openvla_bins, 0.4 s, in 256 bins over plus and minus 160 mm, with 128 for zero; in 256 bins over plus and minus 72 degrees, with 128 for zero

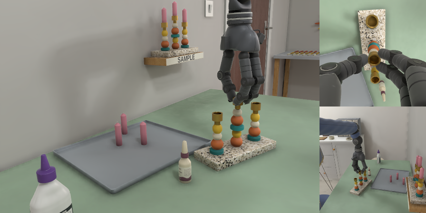R 202 -29 732, 4 96 26, 44 22 -87, 16, tips 0 -20 177, 15 19 178, -15 18 178. Base. Camera 343, -4 -96 -27

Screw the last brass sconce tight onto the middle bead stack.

130 128 128 131 198 147 2 128 128 128 128 128 128 128 128 128 128 128 128
